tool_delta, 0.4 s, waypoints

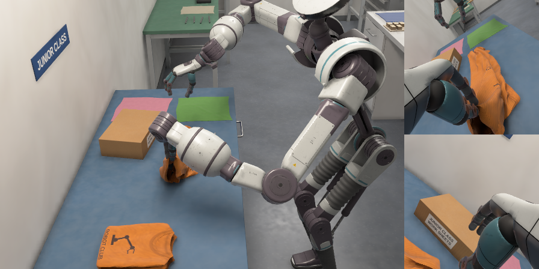R -142 875 1875, -26 96 -3, -96 -26 -12, 60, tips 21 18 153, 30 98 154, 6 98 155. L -159 970 1487, -1 100 8, 12 8 -99, 0, tips 23 -52 153, 31 -70 154, 6 -62 154. Base. Camera 1892, -2 51 86, 100 4 0

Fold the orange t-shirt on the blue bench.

R500500500500500500501t500500500i500500500m500500500 L500498492502499497501t502475489i499515494m501509496
